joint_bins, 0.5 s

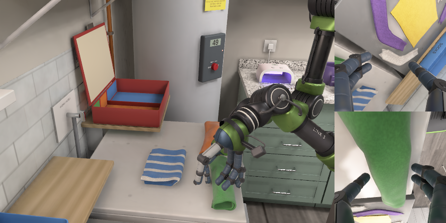R joints -45 -2 107 -18 -66 -127, 412 107 29, 0 31 -95, -100 0 0, 78, tips 0 -47 145, 12 47 147, -12 48 147. L joints -1 -13 139 -41 -69 -145, 463 324 194, 36 30 -88, 68 56 47, 69, tips 0 43 145, 12 -42 147, -12 -43 147. Torso joints 670. Base. Camera 501 888 628, 11 -90 -42, -99 -13 1

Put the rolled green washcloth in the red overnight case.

128 128 126 128 130 129 144 128 131 128 128 125 128 128 124 128 128 128 128 128 128 128 140 128 128 128 128 128 128 128 128 128 128 128 128 128
